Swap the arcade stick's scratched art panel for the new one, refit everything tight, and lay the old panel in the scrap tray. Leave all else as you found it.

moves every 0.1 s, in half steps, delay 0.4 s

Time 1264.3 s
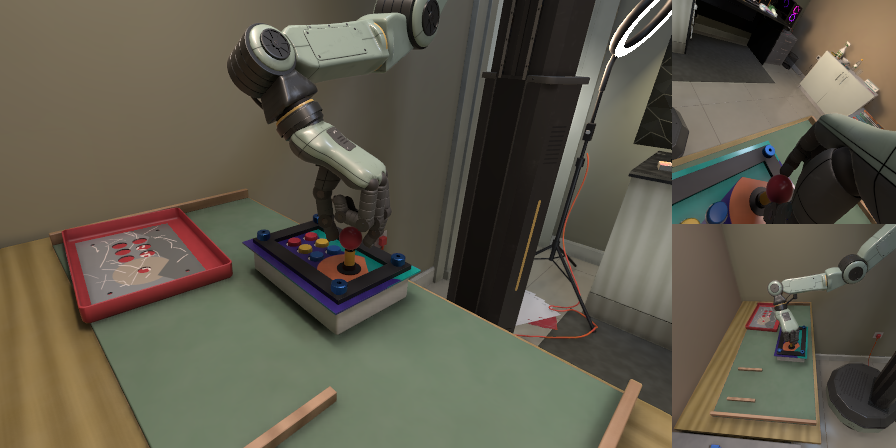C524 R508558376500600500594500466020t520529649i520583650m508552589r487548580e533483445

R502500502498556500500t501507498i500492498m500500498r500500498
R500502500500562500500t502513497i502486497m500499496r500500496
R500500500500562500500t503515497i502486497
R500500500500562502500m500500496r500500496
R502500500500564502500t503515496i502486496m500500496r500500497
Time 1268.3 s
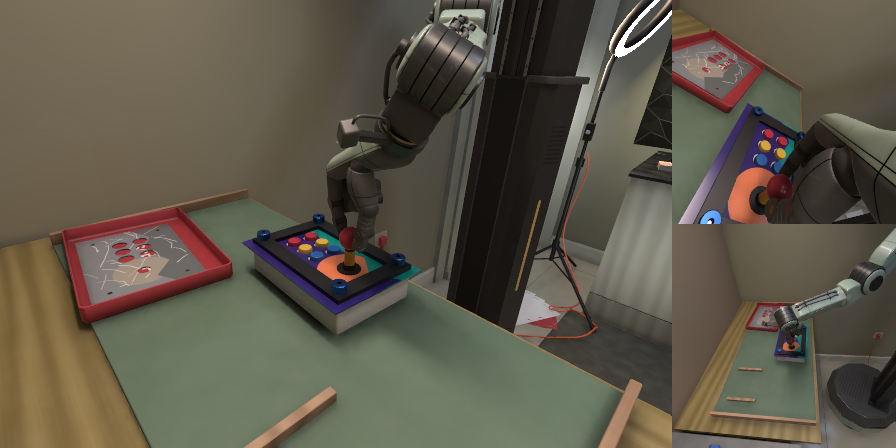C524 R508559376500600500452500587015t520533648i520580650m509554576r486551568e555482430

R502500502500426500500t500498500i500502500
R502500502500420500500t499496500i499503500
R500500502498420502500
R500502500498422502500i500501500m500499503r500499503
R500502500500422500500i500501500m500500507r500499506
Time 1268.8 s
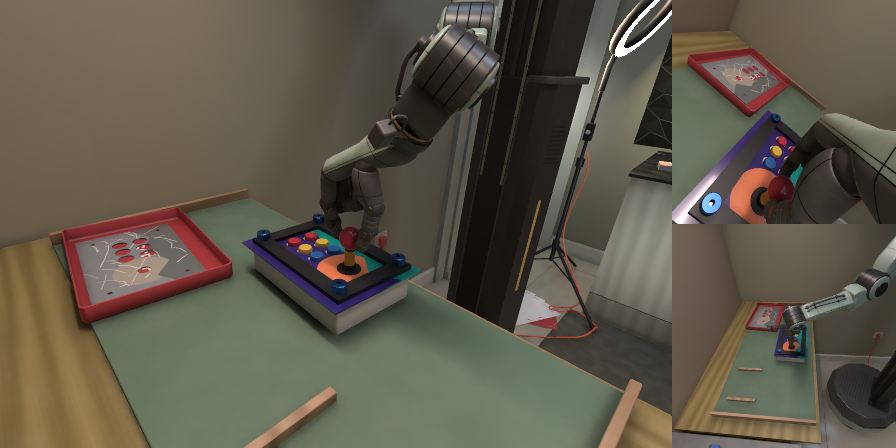C524 R508559376501600500417500556019t521530649i520583650m509554576r486551568e561494444

R500500500498426500500m500500507r500499506
R500500502498434500500m499500507r500499507
R500502502498436500500m499500503r500499506
R500502500498438500500m500500503r500498505
R500502500498442500500m500500503r500499503
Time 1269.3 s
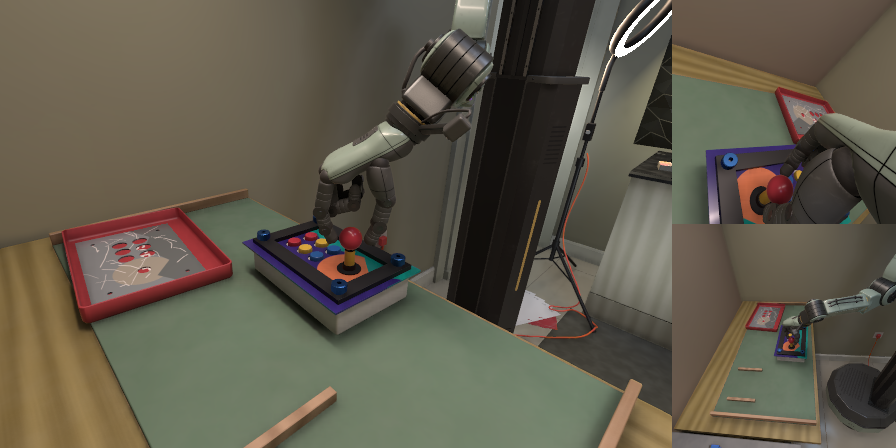C524 R508558376500600501400500492023t520527648i520585650m509553581r487550572e567505465

R500500498498444500500
R500500500498446498500m500500503
R500500500498446498500
R500502500500446500500m500500502
R500500500500446500500
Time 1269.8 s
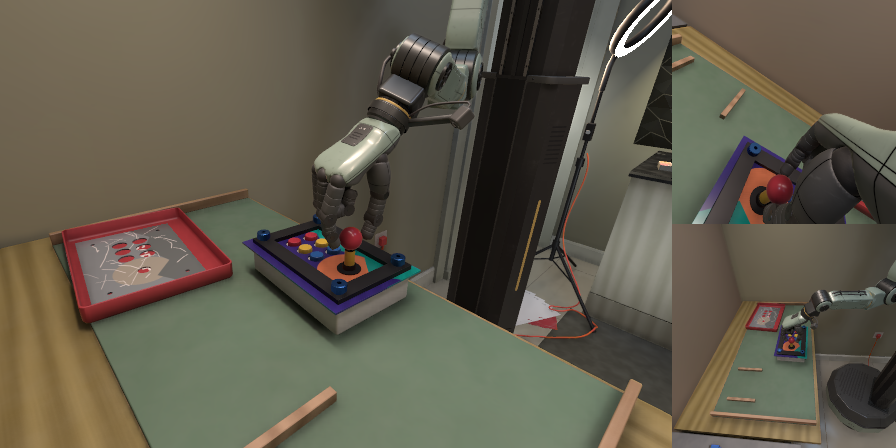C524 R508559376499600501426500433024t520527648i520586650m508553587r487548580e567507475

R500500500500446498500
R498500500500444498500
R498500500500442500500
R500500500500440500500
R500500502500438498500
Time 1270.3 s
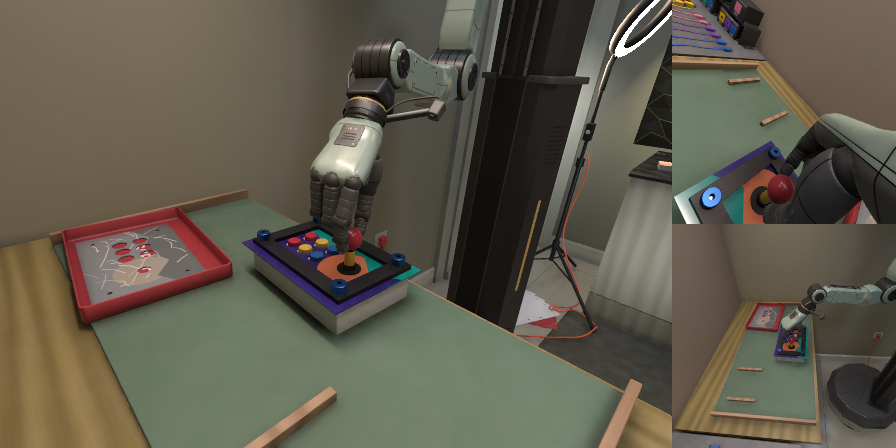C524 R508559376499600500464500407024t520527648i520586650m508553589r487548580e563507476

R498500500500434498500
R498500500502430500500
R500500500502426500500
R500500500502424498500
R500500500502424498500
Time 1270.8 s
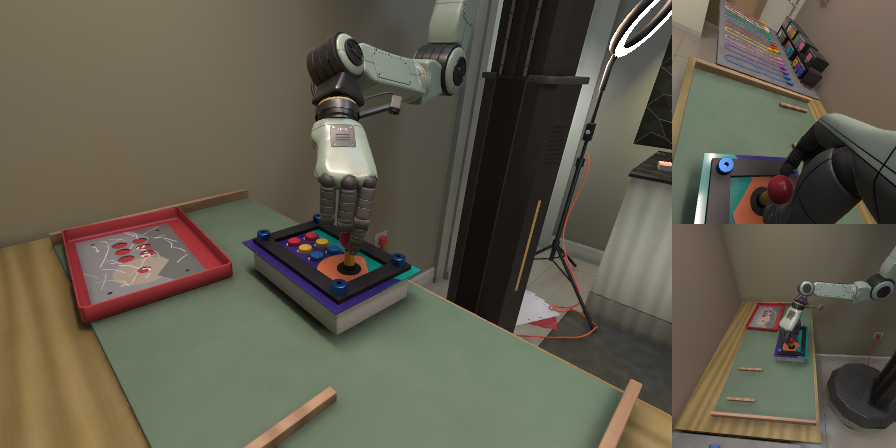C524 R508559376500600499528500404024t520527648i520586650m508553589r487548580e552502468

R500498502502426500500
R500498502502430500500
R500498500502444500500
R502498500502470500500
hold
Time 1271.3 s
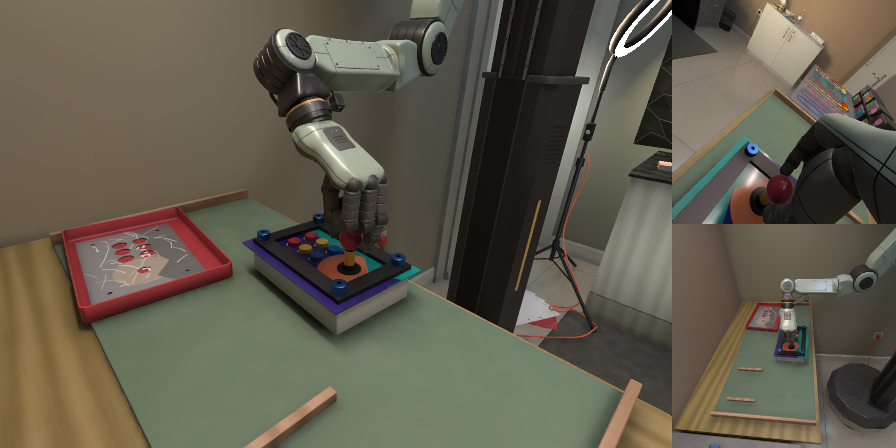C524 R508559376500600500584500446024t520527648i520586650m508553589r487548580e537490451

R500500502
R498500502500500500500
hold
hold
R500500498500502500500t500502500i500498500
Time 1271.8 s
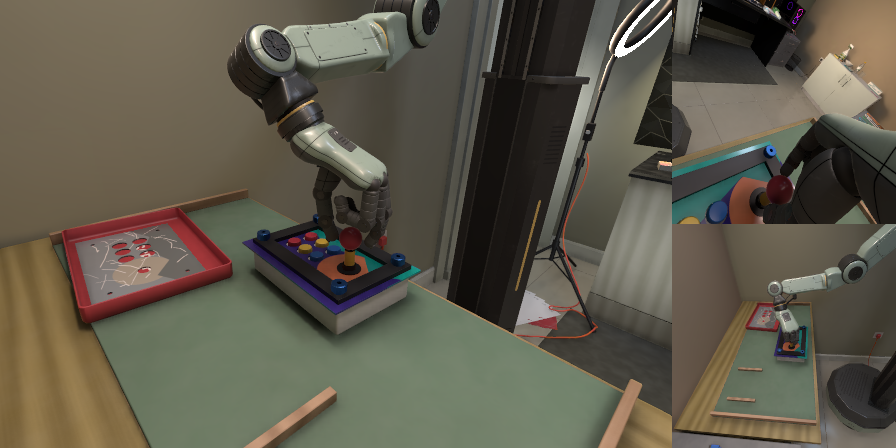C524 R508559376500600500596500471024t520527648i520586650m508553589r487548580e532482443

R500500500500504500500t499505500i500495500
R500500502500506500500
R500500500500510500500t500504500i501495500
R500500500500522500500t500504500i500495500
R500500500500532500500t500499500i500499500
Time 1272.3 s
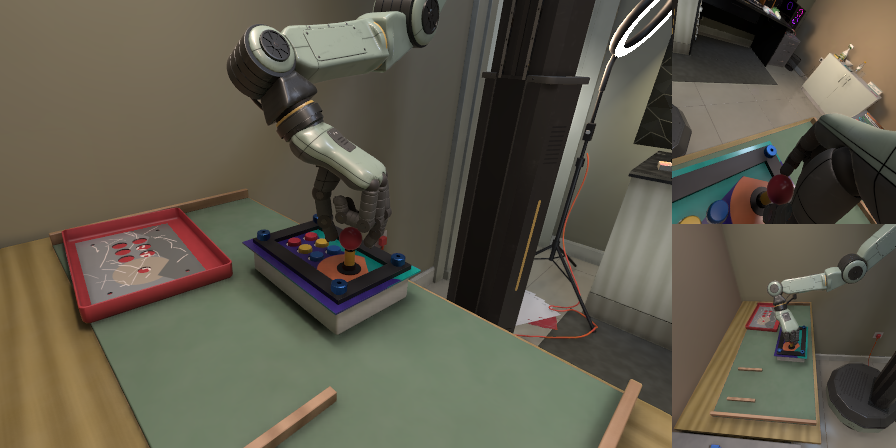C524 R508559376500600500595500470022t520527648i520585650m508553589r487548580e532482443

R500500502500540500500t501505499i501494499m500500499r500500499
R500500502500548500500t502511497i502489497m500500496r500500496
R500500500498556500500t502515496i502485496
R500500500498560500500m500500496r500500496
R500500500500562500500t502515497i502485496m500500496r500500497
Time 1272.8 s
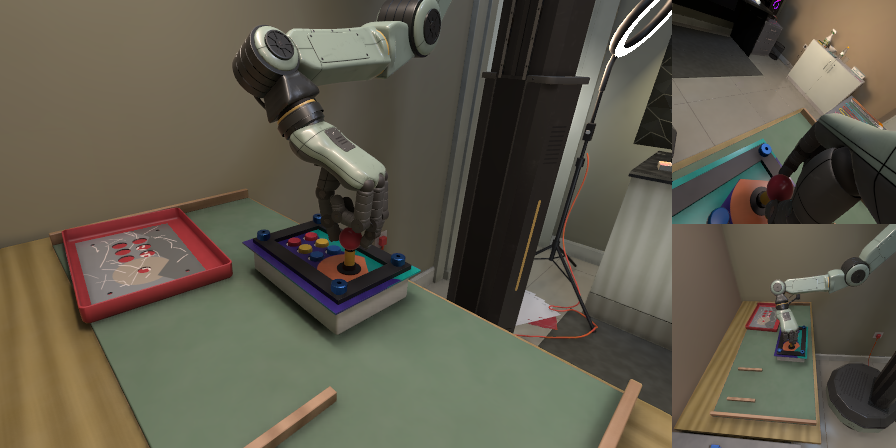C524 R508559376500600501587500451017t519531649i520581650m508553589r487548580e536489450

R500500500500564502500m500500496r500500497
R500500500500564502500m500500496r500500497
R500500500498562500500m500500496r500501497
R500500500498562500500
R500500500500562500500m500500497r500501497
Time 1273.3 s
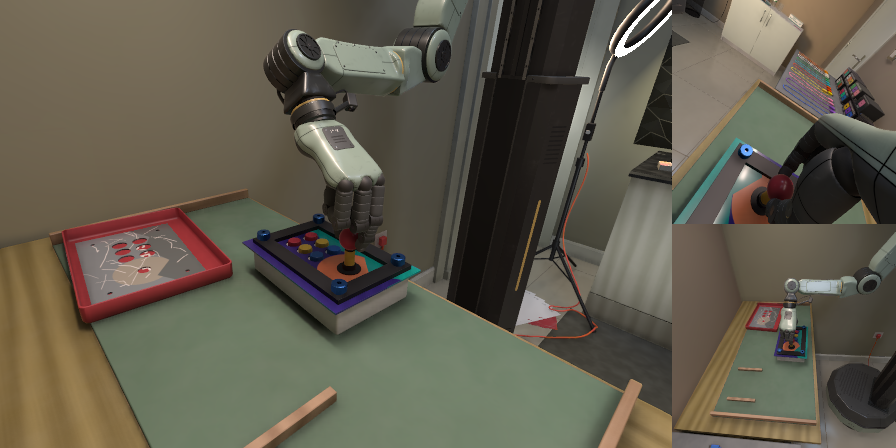C524 R508559376500600501548500412014t519533648i521579650m508553583r487548574e548500464

R500500500500560500500m500501497r500501497
R500500500500558502500
R500500500500558502500
R500500500500556500500r500502499
R500500500500556500500
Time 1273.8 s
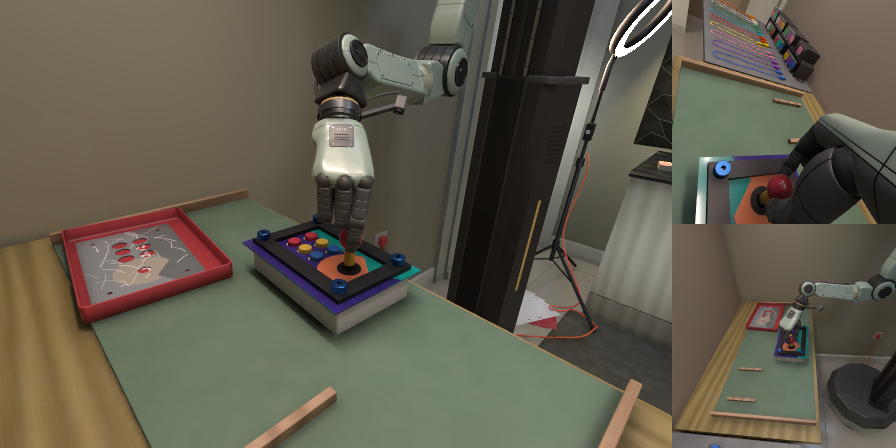C524 R508559376501600500489500401014t520533649i521579650m508553578r487550570e560506474

R500500500500556502500
R500500500500554502500
R500500500500556500500
R500500500500558500500
R500500500500560500500
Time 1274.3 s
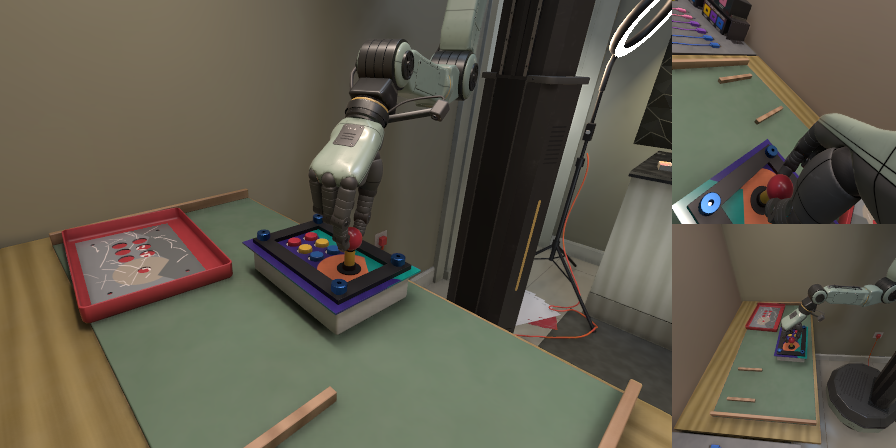C524 R508559376501600500439501421015t520533649i521579650m508554576r486552567e567507476

R500500500500562500500
R500500500502564500500
R500500500502564500500
R498500500500564500500
R498500500500562500500
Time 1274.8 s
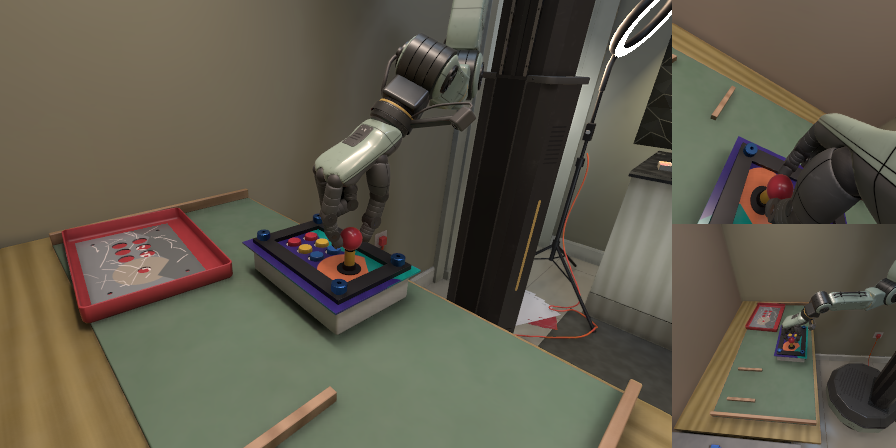C524 R508559376500600499404500472015t520533649i521579650m508554576r487552567e567506469

R500500500502562500500
R500500500502564500500
R498500500502564500500
R500500500502562500500
R500500500500562500500
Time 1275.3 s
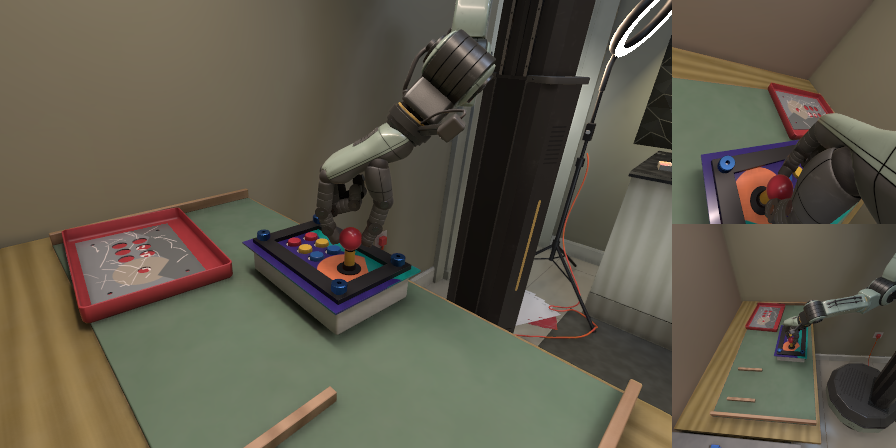C524 R508559376500600499405500532015t520533649i521579650m508554576r487552567e564499453

R498500500500558498500
R498500500500548498500
R500500500500532500500
R500500502500514500500
hold
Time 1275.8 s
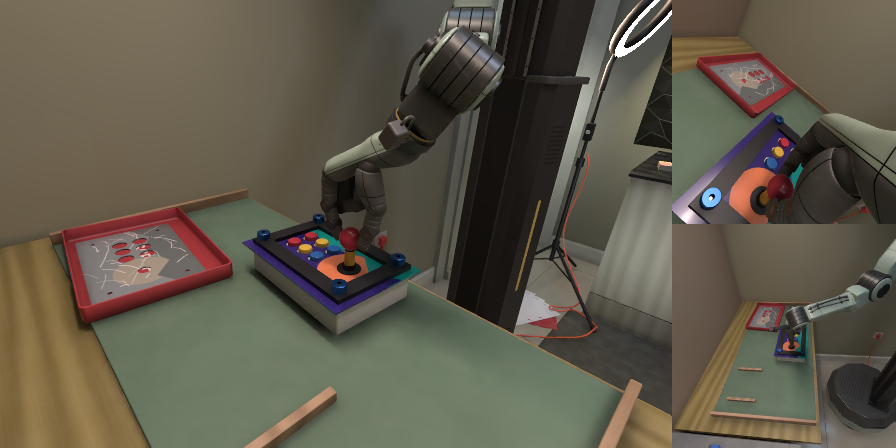C524 R508559376500600500440500580015t519533649i521579650m508554576r487552567e557486434

hold
R498500500t502508498i501492498
R498500500502496500500t500501500i500499500
R500500500500488500500t500499500i500501500
R500500500500476500500
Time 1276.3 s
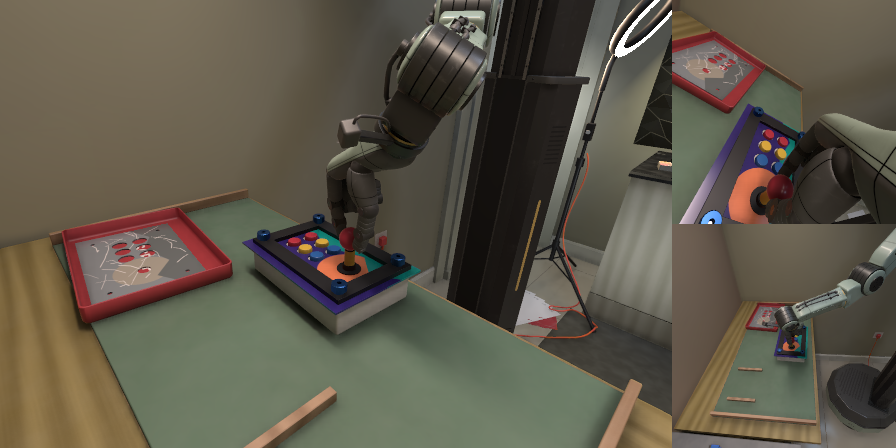C524 R508559376500600499452500588015t519533649i521579650m508554576r487552567e555482430

R500500500500458500500t500499500i500501500
R500500500500440500500
R502500502500428500500t500496500i500504500
R502500502498420500500t499495500i499505500m500499506r500498505
R500500502498418500500t500495500m500498509r500497508
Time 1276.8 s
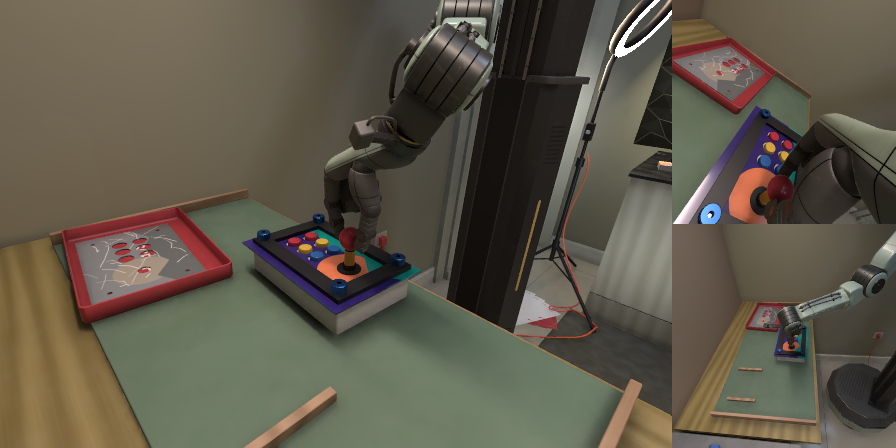C524 R507559376500600500431500573018t520530649i521581650m508554576r487552567e558487435

R498500500498422502500t500498500i499501500m500498509r500497508
R500500500498424502500m500500507r500499506
R502502500498426500500t500501500m500500503r500499505
R500500500498432500500m500500503
R500500500498436500500m500501502
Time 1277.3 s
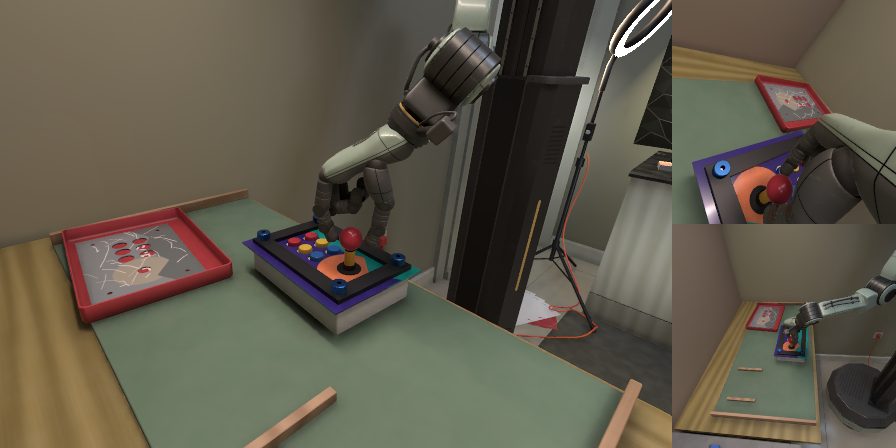C524 R507559376500600500401500514025t519525649i520586650m508552584r487549575e565502457

R500500500498438500500
R500500500498442500500
R500500498498444500500
R500502500498446500500
R498500500498446498500
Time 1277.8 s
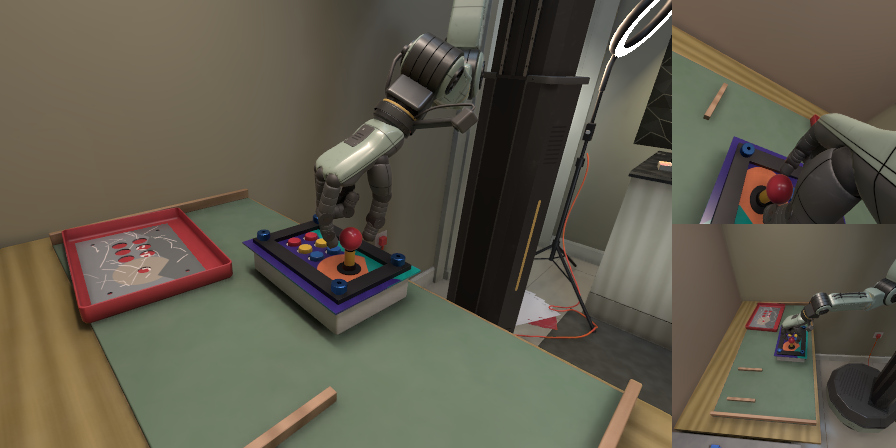C524 R508559376500600501416500446024t519526649i520586650m508553589r487548579e567507473

R500500500500446498500
R500500500500446500500
R498500500500446500500
R498498500500444498500
R500500500500442498500
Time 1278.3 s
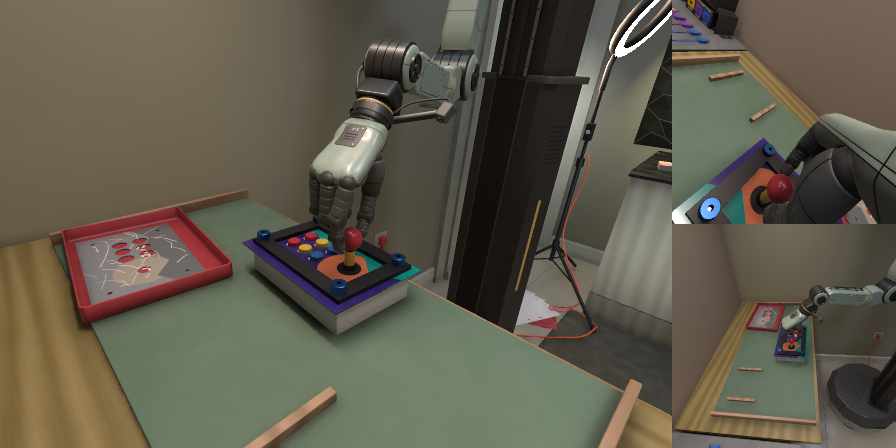C524 R508559376500600500450500413024t519526649i520586650m508553589r487548579e565507476

R500500500500440498500
R500500500500438498500
R498500500500434500500
R498500500500430500500
R500500500500428498500
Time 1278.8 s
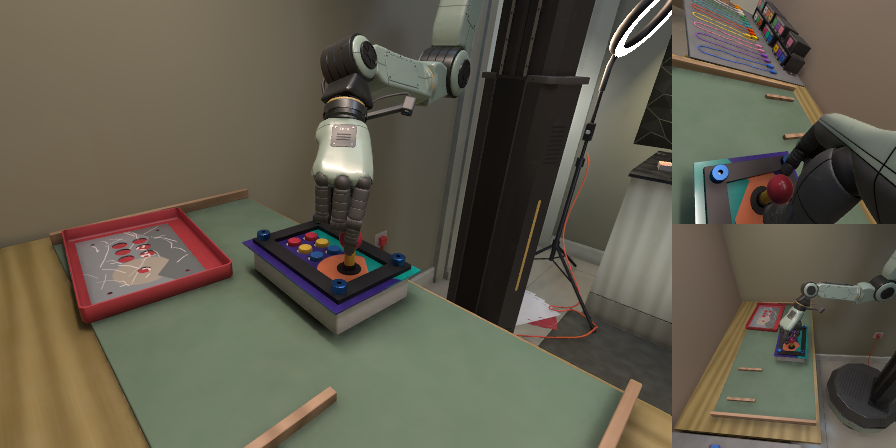C524 R508559376500600500503500400024t519526649i520586650m508553589r487548579e557505472

R500500500502426498500
R500500500502424500500
R500498500502424500500
R500498500502430500500
R500498500502444500500
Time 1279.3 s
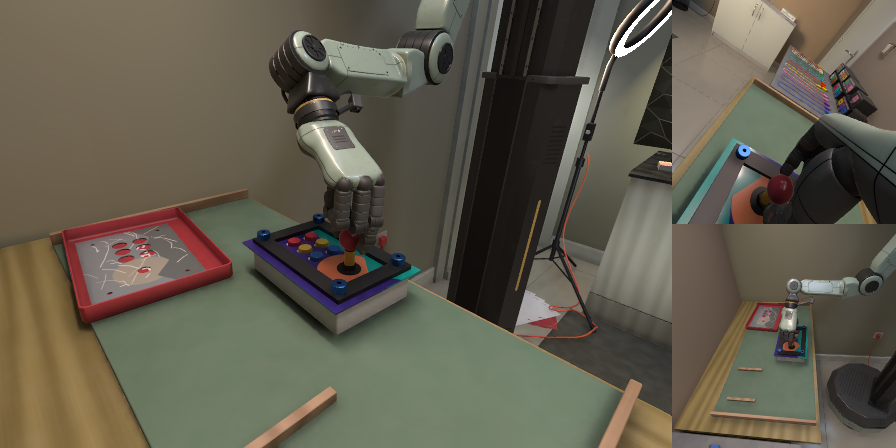C524 R508559376500600500565500424024t519526649i520586650m508553589r487548579e542496458

R500498502502470500500
hold
R500500502
R500500500500500500500
hold
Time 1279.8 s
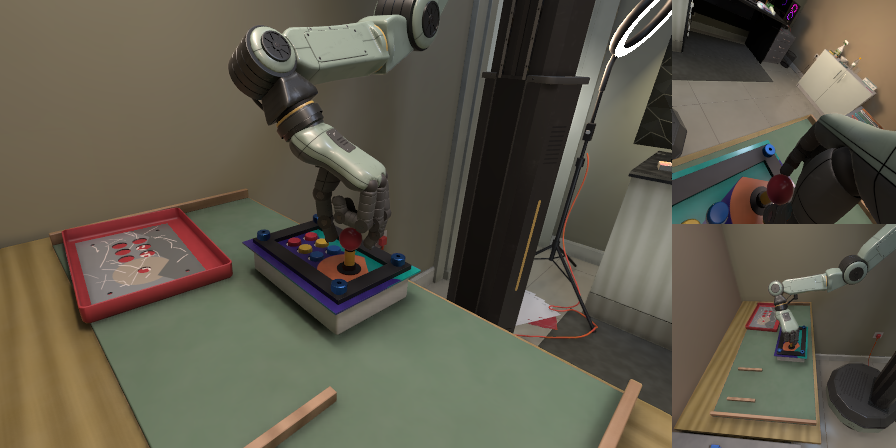C524 R507559376500600500596500471024t519526649i520586650m508553589r487548579e532482443

hold
hold
R500500500500502500500t500501500i500498500
R500500500500504500500t500505500i500495500
R500500500500506500500t500506500i500494500
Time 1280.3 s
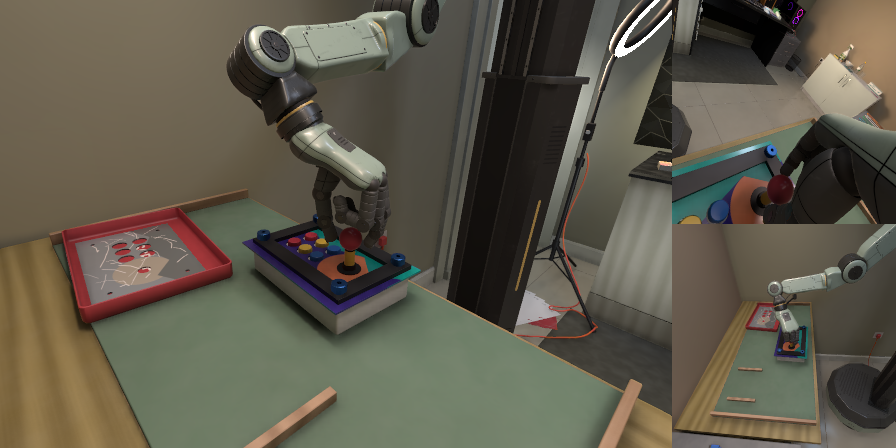C524 R508559376500600500596500471024t519526649i520586650m508553589r487548579e532482443

R500500500500510500500i501494500
R500500500500522500500t500505500i501494500
R500500502500532500500t500501499i500497499
R500500502500540500500t501507498i501493498m500500499r500500499
R500500500500548500500t502512497i502487496m500499496r500500496
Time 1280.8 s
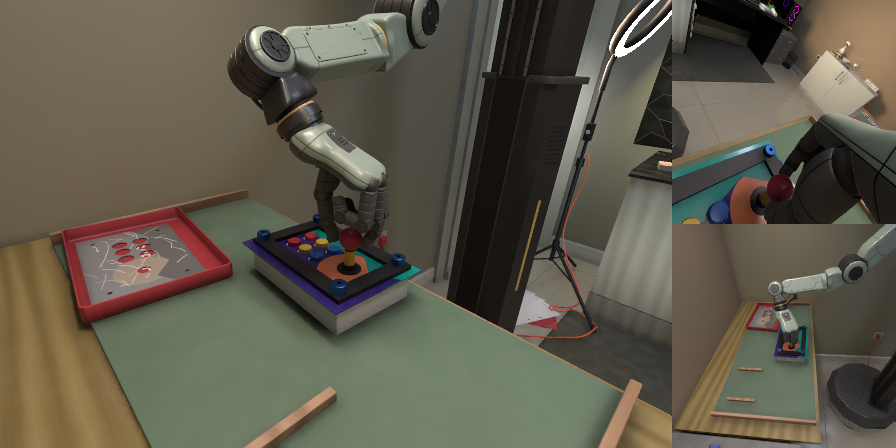C524 R507559376500600500594500466017t519531649i520581650m508553589r487548579e532483444

R500500500498556500500t502516496i502484495
R500500500498560500500i502485496m500500496r500500496
R500498502500562502500m500500496r500500497
R500498500500564502500m500500496r500500497
R500500500498564500500t503514497m500500496r500501497
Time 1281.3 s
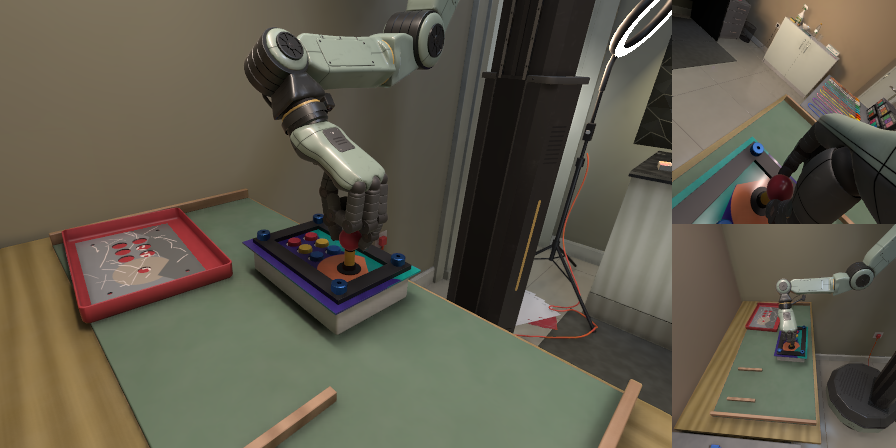C524 R508559376500600500567500426014t519532648i520579650m508552586r487548576e540494456

R500498500498562500500m500500496r500501497
R502498500500562500500
R502500500500562502500m500500496r500501497
R502500500500560502500
R502500500500558500500
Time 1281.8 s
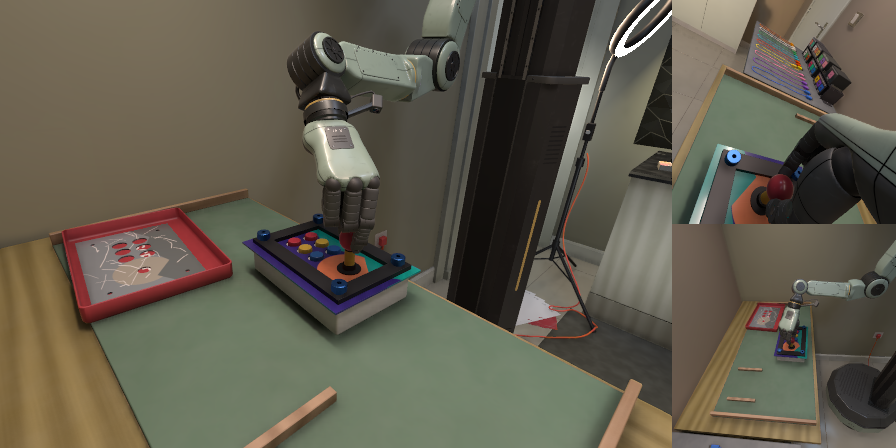C524 R507559376501600500513500401014t519533648i521579650m509552580r487549571e554503469

R502500500500558500500m500502499r500501498
R500500500500556502500
R502500500500554502500
R502500500500554500500
R500500500500556500500
